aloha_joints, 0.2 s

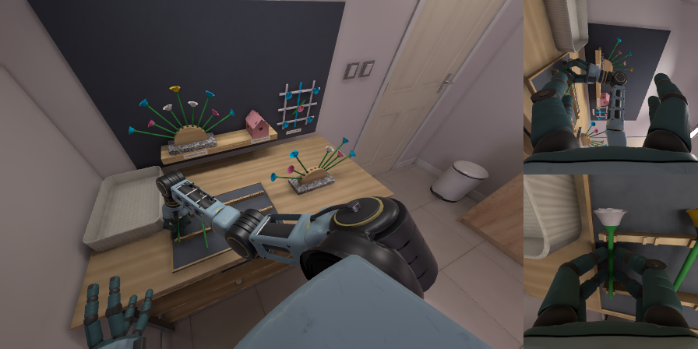R joints 42 -8 -5 52 8 -88 123, 597 -103 38, 9 20 -98, -40 -89 -22, 6, tips 19 -10 131, 19 12 131, -19 12 131, -19 -11 131. L joints -31 31 -29 132 -98 -14 -70, 397 71 197, 89 -46 6, -2 8 100, 112, tips 19 66 131, 19 -66 131, -19 -66 131, -19 66 131. Torso joints 747. Base. Head -47 43. Camera 109 -60 652, 49 -53 -69, -73 -68 0
[-0.542, 0.548, -0.499, 2.302, -1.712, -0.241, -1.229, 1.00, 0.019, 0.066, 0.131, 0.019, -0.066, 0.131, -0.019, -0.066, 0.131, -0.019, 0.066, 0.131, 0.740, -0.139, -0.086, 0.916, 0.143, -1.540, 2.149, 0.05, 0.019, -0.010, 0.131, 0.019, 0.012, 0.131, -0.019, 0.012, 0.131, -0.019, -0.011, 0.131, 0.747, 0.000, 0.000, 0.000, -0.822, 0.754]

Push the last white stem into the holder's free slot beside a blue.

[-0.542, 0.547, -0.499, 2.302, -1.711, -0.240, -1.229, 1.00, 0.019, 0.066, 0.131, 0.019, -0.066, 0.131, -0.019, -0.066, 0.131, -0.019, 0.066, 0.131, 0.741, -0.139, -0.086, 0.929, 0.142, -1.553, 2.151, 0.00, 0.019, -0.007, 0.131, 0.019, 0.008, 0.131, -0.019, 0.008, 0.131, -0.019, -0.007, 0.131, 0.747, 0.000, 0.000, 0.000, -0.821, 0.754]
